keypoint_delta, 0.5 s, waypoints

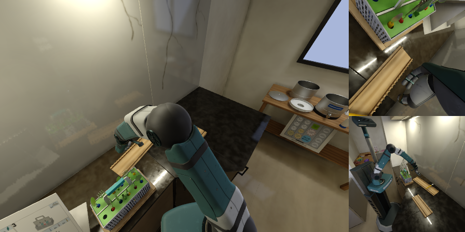R -267 665 457, 9 70 71, -69 56 -46, 23, tips 15 28 124, 24 66 126, 6 66 125. Base. Camera 820, 0 69 72, 100 0 0

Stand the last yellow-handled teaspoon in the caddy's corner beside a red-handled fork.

R501578676503485511513500501t500500500i500501499m500500500 B500500500
